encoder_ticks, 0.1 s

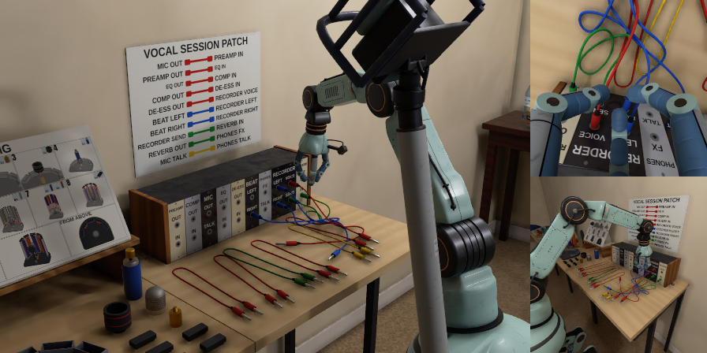R joints 20 21 77 6 65 -96, 530 -181 146, 10 -1 -99, 27 96 2, 21, tips 0 -19 146, 16 9 146, -16 10 146. Torso joints 131. Base. Camera -597 1187 782, 65 -68 -33, -72 -69 0
2278,2285,2927,2117,2790,956,21,0,-19,146,16,9,146,-16,10,146,131,0,0,2048

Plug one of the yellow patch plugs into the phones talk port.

2273,2246,2991,2097,2817,1233,22,0,-19,146,16,10,146,-16,10,146,131,0,0,2048
